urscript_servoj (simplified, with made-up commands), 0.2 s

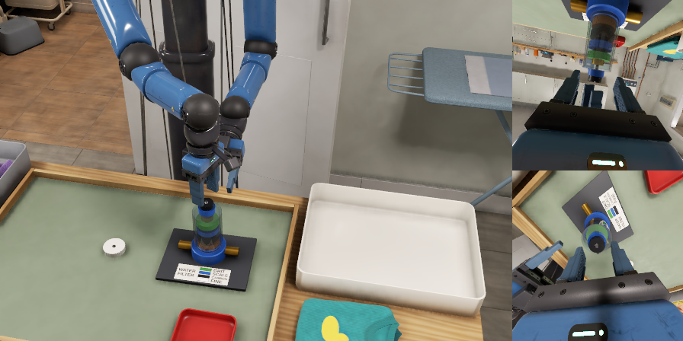R joints -32 45 59 0 -104 154, 589 104 225, 0 0 -100, 85 -52 0, 48. L joints -12 -19 113 -1 -25 1, 516 122 187, 91 -19 -36, 21 98 0, 62. Torso joints 832. Base. Camera 1611 207 1134, -77 1 -64, 0 100 1
right: servoj([-0.5609, 0.7917, 1.0237, -0.0009, -1.8153, 2.6812])
right: rq_move(126)
left: servoj([-0.2154, -0.3280, 1.9751, -0.0125, -0.4448, 0.0160])
left: rq_move(87)
set_torso([0.832])
set_base([0.000, 0.000, 0.0000])

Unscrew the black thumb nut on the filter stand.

right: servoj([-0.5618, 0.7896, 1.0282, -0.0012, -1.8176, 2.6805])
left: servoj([-0.2129, -0.3226, 1.9586, 0.0092, -0.4164, -0.0107])
set_base([0.000, 0.000, -0.0003])
